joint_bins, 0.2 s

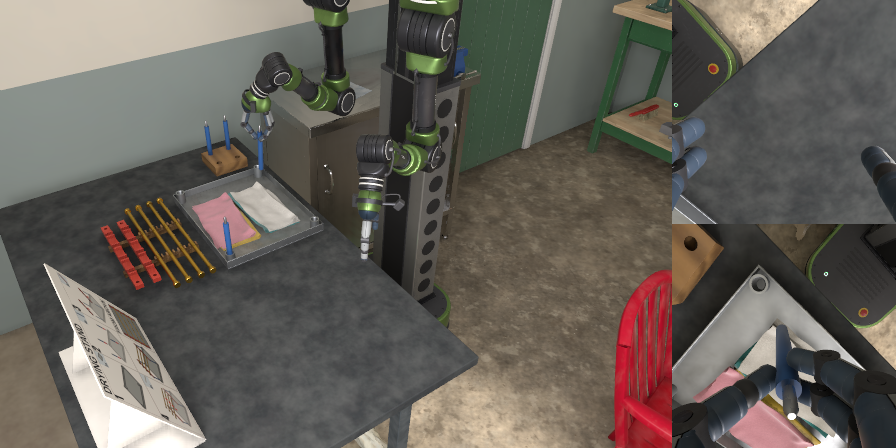R joints -17 -13 145 -35 -105 -139, 357 -204 998, 0 -1 -100, -74 67 -1, 4, tips 0 -12 144, 12 11 147, -12 7 146. L joints 24 -13 137 -13 -86 -163, 369 375 962, 1 0 -100, 71 70 0, 113, tips 0 66 146, 12 -64 146, -12 -64 147. Torso joints 654. Base. Camera 1122 1303 1918, -46 -65 -61, -82 58 0

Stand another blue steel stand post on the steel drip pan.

102 134 123 124 123 132 0 128 128 128 128 128 128 128 128 128 128 128 128 128 128 128 228 128 128 128 128 128 128 128 128 128 128 128 128 128
